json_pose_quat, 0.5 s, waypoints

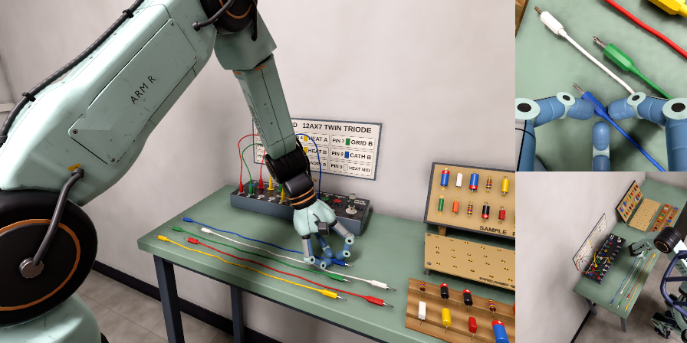R 466 -109 6, 12 -45 -88, -26 85 -47, 17, tips 0 -17 132, 14 8 133, -14 8 133. Base. Camera -66 -344 428, 71 61 -34, 64 -76 -3
{"arm": {"position": [0.466, -0.109, 0.006], "rotation": [0.030, -0.141, 0.960, -0.239], "gripper": 0.017, "thumb": [0.000, -0.017, 0.132], "index": [0.014, 0.008, 0.133], "middle": [-0.014, 0.008, 0.133]}, "base": [0.000, 0.000, 0.000]}

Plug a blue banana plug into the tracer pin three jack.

{"arm": {"position": [0.466, -0.109, 0.002], "gripper": 0.009, "thumb": [0.000, -0.012, 0.132], "index": [0.010, 0.006, 0.132], "middle": [-0.009, 0.006, 0.133]}}
